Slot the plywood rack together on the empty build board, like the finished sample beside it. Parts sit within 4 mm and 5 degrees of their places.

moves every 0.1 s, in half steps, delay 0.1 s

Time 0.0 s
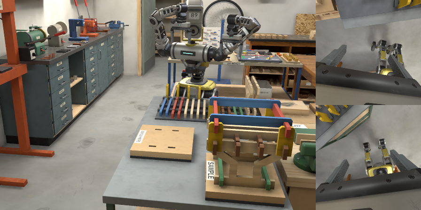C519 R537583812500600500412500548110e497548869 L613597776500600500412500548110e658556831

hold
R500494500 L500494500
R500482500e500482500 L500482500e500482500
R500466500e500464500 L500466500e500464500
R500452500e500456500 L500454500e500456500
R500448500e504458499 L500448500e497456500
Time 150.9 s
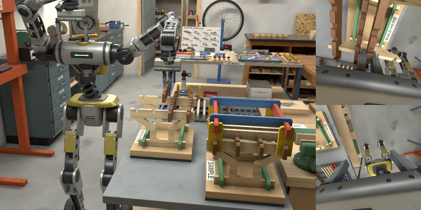C519 R405554632500600500401500511110e347521668 L506603603500600501401500513012e513538674

L452520441
L470526462
L488516484
L499504496
hold
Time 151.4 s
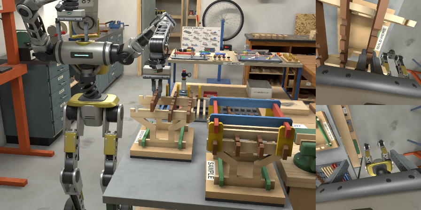C519 R405554632500600500401500511110e347521668 L499608595500600500401500513012e508538665

hold
L502504499502502499500
L502510499
L500512500
L500512500
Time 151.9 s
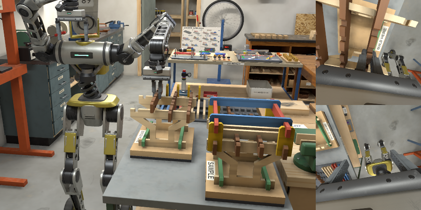C519 R405554632500600500401500511110e347521668 L499609594501600501401500514012e508538664

L501512502
L500512500
L500512500
L500514500
L503514500501500502500
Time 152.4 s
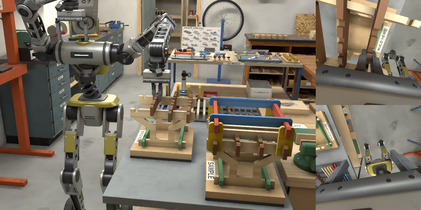C519 R405554632500600500401500511110e347521668 L499613595501600500401501514012e508539663

L503510500
L500508500
L497508500
L498510501
L500512500
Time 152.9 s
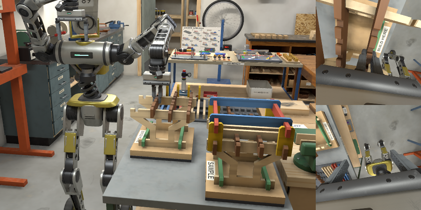C519 R405554632500600500401500511110e347521668 L499614595500600501401500514012e509540663

L502514499
L500512500
L500512503
L501512504
L503510503
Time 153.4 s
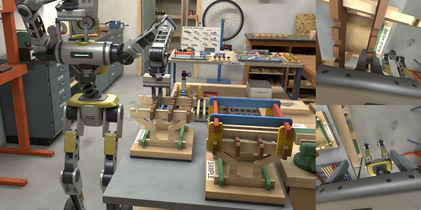C519 R405554632500600500401500511110e347521668 L499617595500600501401500514012e509541662

hold
hold
hold
L500500500
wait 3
L501500502500500500513
hold
hold
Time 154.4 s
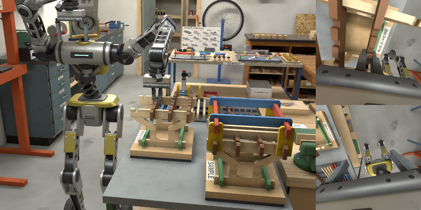C519 R405554632500600500401500511110e347521668 L499617595500600501401500514013e509541663

hold
L500490500
L501462502
L510444512500500500508
L536450538
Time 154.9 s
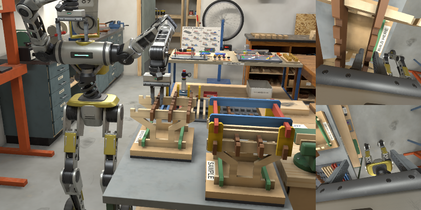C519 R405554632500600500401500511110e347521668 L499612595500600501401500514025e510539665

L559468562
L573484575e544512581
L576496579
L575500581
L575502581e528524581
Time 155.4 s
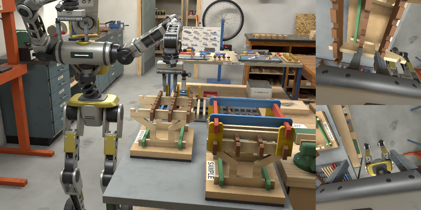C519 R405554632500600500401500511110e347521668 L515606611500600500401500514033e519542682

L575502581e514512578
L575504581e506504574
L575514581e499500567
L576524579
L574534576
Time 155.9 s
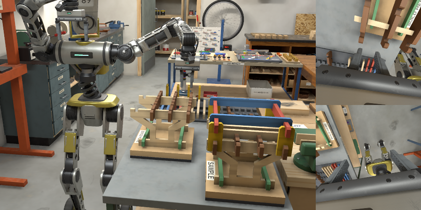C519 R405554632500600500401500511110e347521668 L535607632499600500401499515033e524546703

L573540575
L571542576
L570542575
L571540573
L570542572
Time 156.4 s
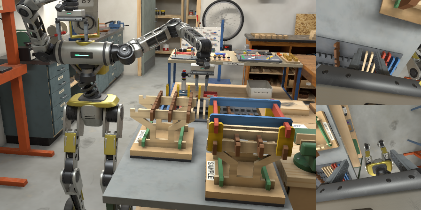C519 R405554632500600500401500511110e347521668 L555618653500600501401499514033e523548715

L568542573
L570542575
L571542573
L568542573
L568540573
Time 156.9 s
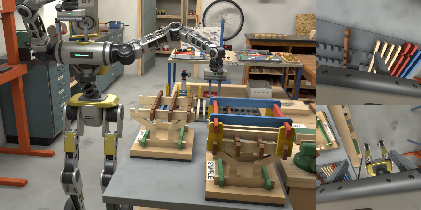C519 R405554632500600500401500511110e347521668 L575630673500600501401499514033e525555720

L570540572
L571542573
L565540568
L553532555
L537522537
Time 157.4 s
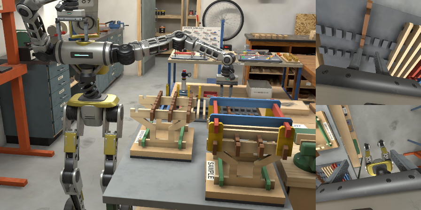C519 R405554632500600500401500511110e347521668 L595642694500600501401500514033e530570716

L517510517
hold
hold
L501522502499500498492
L501544502
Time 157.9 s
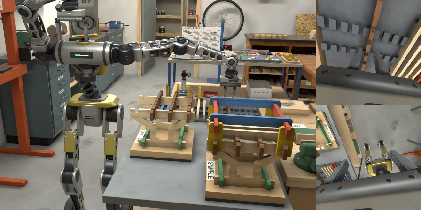C519 R405554632500600500401500511110e347521668 L598644697500600501401500514033e531573714

L502548499
L500542500
L499540498
L500534500
L500520500
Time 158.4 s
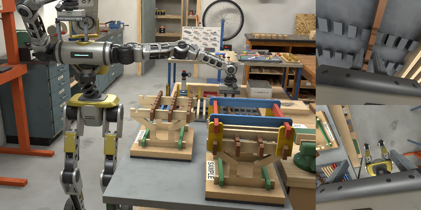C519 R405554632500600500401500511110e347521668 L599656697500600500401500514025e531578713

hold
hold
L500498500500500500475
hold
hold
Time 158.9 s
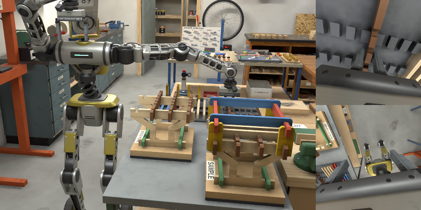C519 R405554632500600500401500511110e347521668 L599658697500600500401500515011e532580712

hold
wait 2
L497470500e497472505
L492440494e491454521
L471428475e486438533
L451428455e476424537
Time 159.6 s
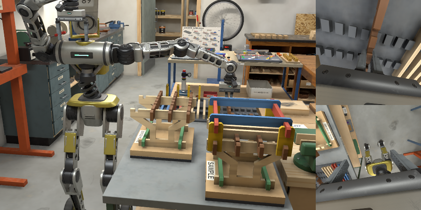C519 R405554632500600500401500511110e347521668 L597650696501600500401501514012e531574714

L439430445e475428532
L435432443e475440527
L435434443498498501500e474446519
L435436443e476450512
L435436443
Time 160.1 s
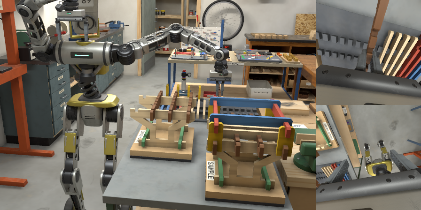C519 R405554632500600500401500511110e347521668 L580631681501600500401501514012e524556722

L435436443
L435436443
L435436443
L436436444
L435438443e484468487
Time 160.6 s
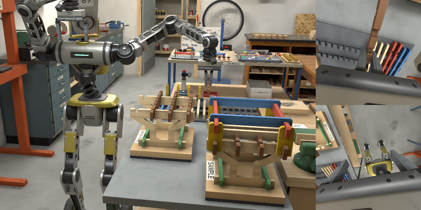C519 R405554632500600500401500511110e347521668 L562613666501600500401501514012e519545722

L432444440e486470481
L428454438e490476477
L425474435e496482471
L421492430e501486465
L420500429e505490456
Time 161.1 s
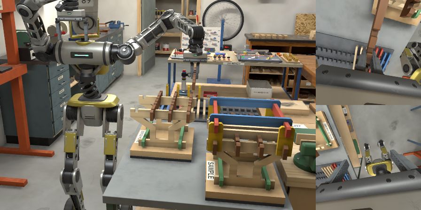C519 R405554632500600500401500511110e347521668 L540602647501600500401501514012e516537715

L420500429e503490452
L420500429e503490445
L419500427e500490439
L420500429e496490435
L420500429e490488430
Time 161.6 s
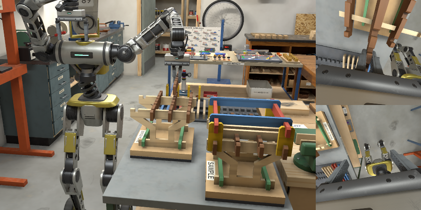C519 R405554632500600500401500511110e347521668 L520602630501600500401501514012e516534702

L419500427e484490427
L420500426e490502424
L422502428e486504422
L423504429e480506422
L422508428e476510417
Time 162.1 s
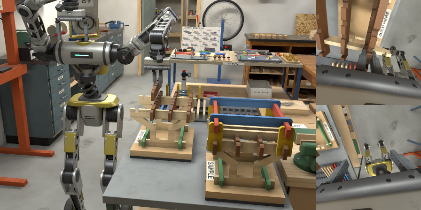C519 R405554632500600500401500511110e347521668 L497602611501600501401501514012e512533682

L424512431e478518419
L444520448e486524438
L467526468e490518461
L487516485
L496504495
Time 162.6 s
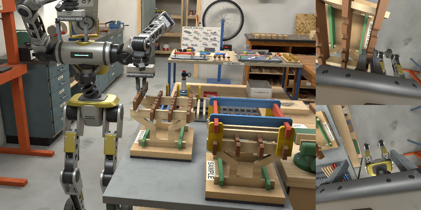C519 R405554632500600500401500511110e347521668 L482608597500600500401500514012e507537664

hold
hold
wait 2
L502504499
L500510497
L500512497
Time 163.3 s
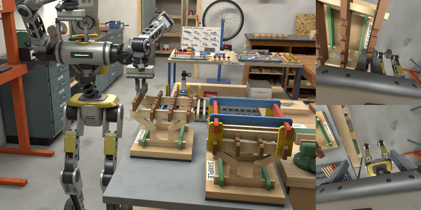C519 R405554632500600500401500511110e347521668 L482608597500600500401500514012e506537663

L500512500
L500512500
L500512500
L500512500
L500514500
